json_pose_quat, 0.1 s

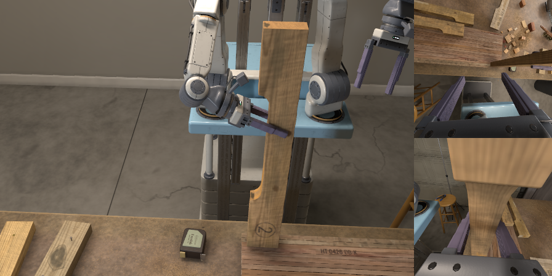R 630 0 1352, 2 92 -39, 100 -2 0, 42. L 557 230 1439, 32 -21 -92, 16 -95 27, 80. Camera 1599 -134 2039, -80 -5 -60, -6 100 0
{"right": {"position": [0.630, 0.000, 1.352], "rotation": [0.386, -0.597, -0.582, -0.394], "gripper": 0.042}, "left": {"position": [0.557, 0.230, 1.439], "rotation": [0.121, 0.976, 0.100, 0.152], "gripper": 0.080}}

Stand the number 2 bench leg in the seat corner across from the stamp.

{"right": {"position": [0.630, 0.000, 1.356], "rotation": [0.386, -0.597, -0.582, -0.395], "gripper": 0.032}}
